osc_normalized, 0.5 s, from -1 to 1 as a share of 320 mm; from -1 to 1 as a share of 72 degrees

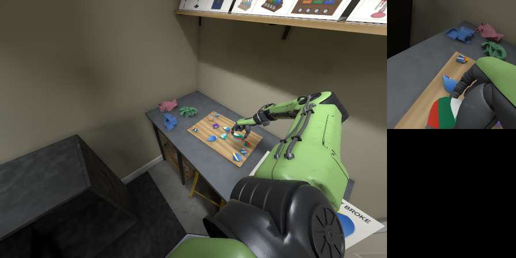R 339 -596 151, -6 26 -96, 97 23 0, 32, tips 15 14 124, 15 78 125, 6 45 62, -10 42 56. Base. Head -40 45. Camera 113 -56 732, 54 -45 -71, -64 -77 0

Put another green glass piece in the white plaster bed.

[-0.382, -0.142, -0.119, 0.000, 0.013, -0.087, 0.65, 0.000, 0.000, 0.000, 0.000, 0.000, 0.000, 0.000, 0.000, 0.000, 0.000, 0.000, 0.000, 0.000, 0.000, 0.000, 0.000, 0.000]
